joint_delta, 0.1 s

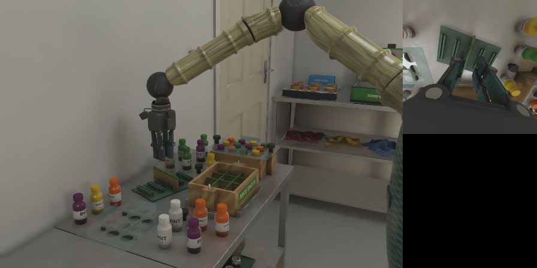R joints 127 27 29 83 -45 -60 50, 861 -282 940, -1 1 -100, -43 -90 0, 24. Torso joints 586. Base. Camera 316 845 1399, 33 -90 -30, -94 -34 -1

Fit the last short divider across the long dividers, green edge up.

R478493495486500520514500 B500500500
